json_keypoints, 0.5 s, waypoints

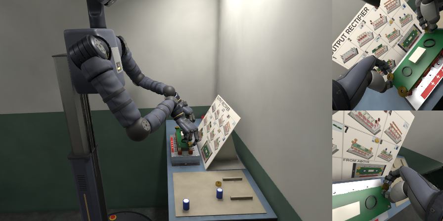R 452 -32 959, 0 0 -100, 80 -60 0, 19, tips 16 29 124, 25 63 126, 6 64 126, -10 43 56, -22 42 51. L 445 184 966, 0 0 -100, -95 32 0, 22, tips 15 -28 124, 24 -64 126, 6 -66 125, -10 -40 66, -22 -39 60. Base. Camera 369 -1039 1475, -3 95 -32, 100 2 -4
{"right": {"points": [452.3, -31.5, 1078.5, 436.5, -20.2, 958.5, 467.7, -43.7, 958.5], "thumb": [16.0, 29.4, 124.1], "index": [25.2, 63.2, 125.7], "middle": [6.3, 63.6, 125.7], "ring": [-10.0, 43.3, 55.8], "little": [-21.8, 41.7, 51.1]}, "left": {"points": [444.6, 183.5, 1085.8, 425.1, 190.7, 965.7, 465.0, 177.4, 965.8], "thumb": [15.2, -28.1, 124.0], "index": [23.8, -64.3, 125.5], "middle": [6.0, -66.0, 125.1], "ring": [-10.2, -40.5, 66.5], "little": [-21.6, -38.6, 59.8]}, "base": [0.0, 0.0, 0.000]}

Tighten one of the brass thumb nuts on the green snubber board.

{"right": {"points": [452.4, -32.3, 1080.3, 429.0, -43.1, 960.5, 475.0, -22.3, 960.2], "thumb": [15.0, 24.1, 124.1], "index": [24.6, 69.8, 125.6], "middle": [6.3, 69.4, 125.1], "ring": [-10.0, 40.6, 60.5], "little": [-21.8, 40.6, 54.2]}, "left": {"points": [444.5, 183.1, 1078.2, 433.7, 186.7, 958.2, 456.3, 180.3, 958.2], "thumb": [15.9, -38.8, 121.4], "index": [23.1, -57.0, 123.8], "middle": [6.0, -60.7, 123.1], "ring": [-10.3, -40.5, 64.0], "little": [-20.6, -39.6, 57.8]}}
